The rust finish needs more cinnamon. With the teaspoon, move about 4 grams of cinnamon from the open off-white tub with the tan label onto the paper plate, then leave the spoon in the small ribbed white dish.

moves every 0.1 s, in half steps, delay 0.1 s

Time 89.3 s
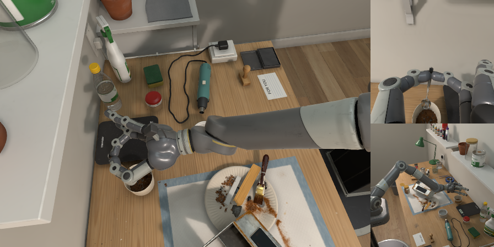C559 R447635307402518489489500599000t500485658i530612668m500508660r470613667e591564292

R511524499498500514500
R515540499498500520500e492564472
R519550500498500527500
R518554497498500525500
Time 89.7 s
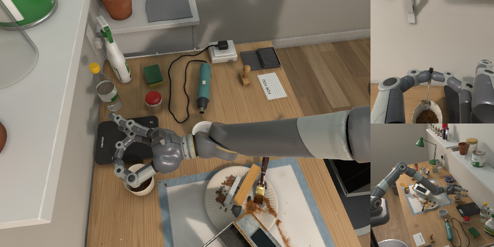C559 R449640306401509489489500599000t500485658i530612668m500508660r470613667e590572289

R513552498498500520500
R506544496497500516500
R496538492498500512500
R485522487e492538499
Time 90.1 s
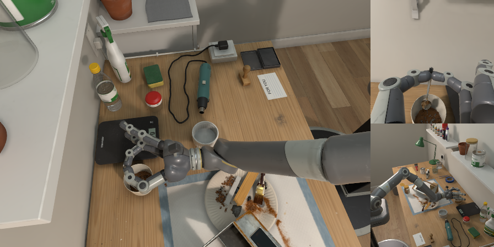C559 R452650305401494489489500599000t500485658i530612668m500508660r470613667e587587286

R476508482e496524499
R470500476
R465500472
R461500471
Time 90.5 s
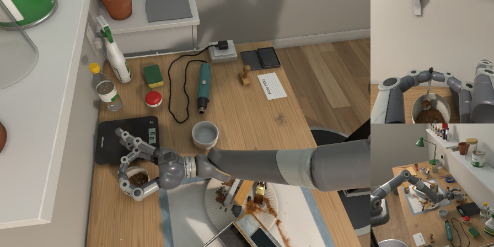C559 R447653301401491489489500599000t500485658i530612668m500508660r470613667e585593286

R461500471
R461500471
R461500471
R461498471
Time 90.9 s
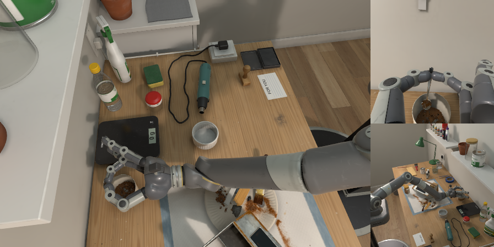C559 R438653295401491489489500599000t500486658i530612668m500508660r470613667e582598289

R461500471e493530510
R463500471e489530513
R468500475e487524515
R476494484
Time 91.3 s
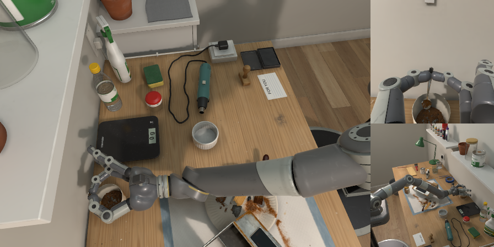C559 R429653288401491489489500599000t500485658i530612668m500508660r470613667e580604292

R485488489501500498500
R497468501499500496500
R506448513501500492500
R502434513502500486500
